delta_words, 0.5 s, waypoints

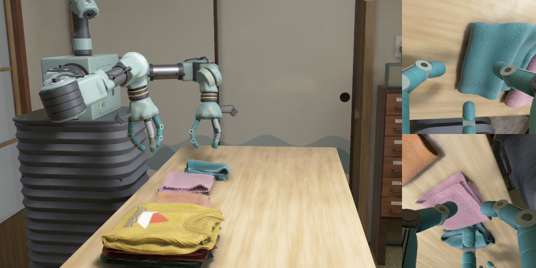R -160 320 1415, 16 98 11, -35 -5 94, 34, tips 0 -25 147, 22 13 147, -22 13 147. L 17 381 1680, -3 98 -21, 52 -16 -84, 66, tips 0 41 147, 36 -20 146, -35 -21 146. Base. Camera 1290, -1 20 98, 100 3 0

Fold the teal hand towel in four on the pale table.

R right 0 tipaway 0 open 1t500500500i501500501m500500500 L right 1 down 5 away 11 tipnear 1 cw 22 tipright 4 open 1t500500500i500500500m500500500 B500500500
